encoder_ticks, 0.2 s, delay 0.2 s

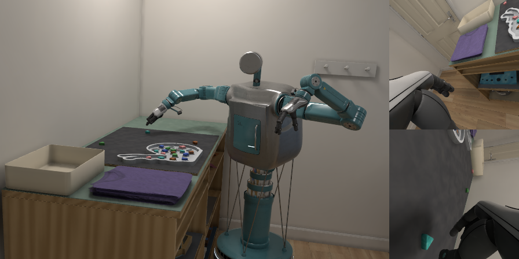R joints 113 114 -107 127 51 -44 -13, 419 -538 927, 29 -57 -77, 89 46 -1, 17, tips 15 25 124, 16 69 125, 6 44 75. L joints 116 104 -68 126 94 -87 23, 369 441 1080, 0 0 -100, -100 0 0, 96, tips 15 12 123, 21 -106 124, 4 -106 125. Torso joints 229. Base. Camera 1696 1480 1406, -61 -76 -21, -79 62 5
3332,3340,835,3498,2627,1546,1905,17,15,25,124,16,69,125,6,44,75,3365,3228,1271,3484,3118,1061,2314,96,15,12,123,21,-106,124,4,-106,125,229,0,0,2048

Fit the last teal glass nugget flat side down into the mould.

3318,3315,751,3454,2533,1620,1968,17,15,25,124,15,69,125,6,44,75,3365,3229,1271,3484,3119,1062,2313,96,15,12,123,21,-106,124,4,-106,125,229,0,0,2048
